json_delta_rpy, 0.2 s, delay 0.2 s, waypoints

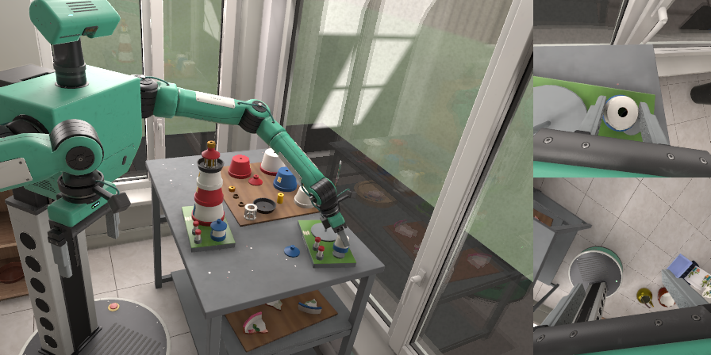R 413 -359 427, 0 0 -100, 0 -100 0, 110. L 797 402 66, 51 11 -86, 47 -87 16, 46. Base. Camera 874 -804 945, -27 83 -50, 93 36 11

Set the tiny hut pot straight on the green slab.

{"right": {"position": {"x": 0.2, "y": -0.2, "z": -0.1}}, "left": {"position": {"x": -0.1, "y": -1.2, "z": 2.8}, "rotation": {"roll": 2.1, "pitch": 0.0, "yaw": 0.0}, "grip": 0.36}, "base": {"forward": -0.1, "left": 0.0, "turn_left": 0.0}}
